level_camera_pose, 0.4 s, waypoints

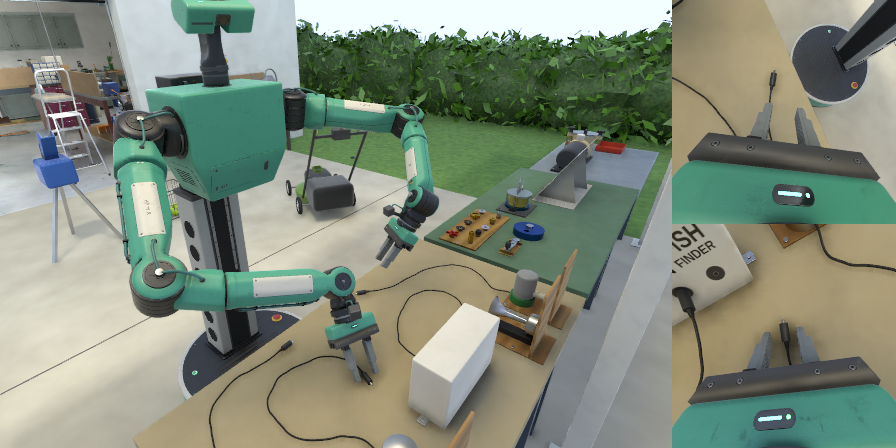R 51 681 606, 29 80 -53, -88 1 -48, 36. L 127 606 956, -53 83 -15, -26 1 96, 34. Base. Camera 696, -1 45 89, 100 2 0
R513670402529580447412501452036 L532652489447583485474501596034 B500500500

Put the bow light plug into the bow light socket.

R513672400530580447412501452000 L532652488447584485473500596034 B501500500
